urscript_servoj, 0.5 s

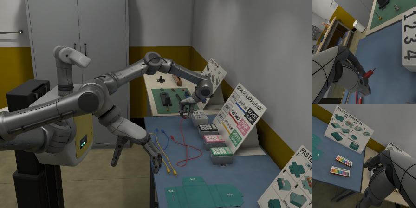R joints 70 120 -46 109 -69 71 -164, 442 -448 378, 0 0 -100, 100 0 0, 104, tips 9 -10 133, 25 112 135, 6 113 135, -11 113 131. L joints 92 74 -121 60 -70 103 -47, 524 567 86, -14 -21 -97, 82 -57 0, 0, tips 18 -42 121, 19 -62 122, 7 -49 67, -11 -47 60. Torso joints 677. Base. Camera 619 -1275 886, -13 92 -36, 99 15 1
servoj([1.2185, 2.0996, -0.8105, 1.8967, -1.2125, 1.2459, -2.8700]) # right
rq_move(0) # right
set_thumb([0.009, -0.010, 0.133]) # right
set_index([0.025, 0.112, 0.135]) # right
set_middle([0.006, 0.113, 0.135]) # right
set_ring([-0.011, 0.113, 0.131]) # right
servoj([1.6065, 1.2910, -2.1197, 1.0454, -1.2191, 1.7922, -0.8128]) # left
rq_move(255) # left
set_thumb([0.018, -0.042, 0.121]) # left
set_index([0.019, -0.062, 0.122]) # left
set_middle([0.007, -0.049, 0.067]) # left
set_ring([-0.011, -0.047, 0.060]) # left
set_torso([0.677])
set_base([0.000, 0.000, 0.0000])

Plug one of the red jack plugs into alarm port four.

servoj([1.2178, 2.1010, -0.8126, 1.8988, -1.2125, 1.2427, -2.8698]) # right
set_middle([0.007, 0.113, 0.135]) # right
servoj([1.6520, 1.3124, -2.1680, 1.0946, -1.4117, 1.6527, -1.1141]) # left
set_thumb([0.021, -0.067, 0.108]) # left
set_index([0.024, -0.039, 0.108]) # left
set_middle([0.007, -0.048, 0.067]) # left
set_torso([0.678])
set_base([0.000, 0.000, -0.0002])
